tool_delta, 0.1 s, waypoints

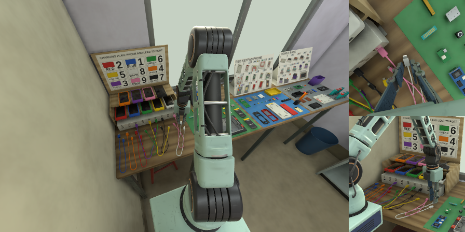R 47 674 568, 1 100 8, 100 0 -7, 22. Base. Camera 708, 0 74 68, 100 0 0

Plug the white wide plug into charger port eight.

R499500512499500501500 B500500500
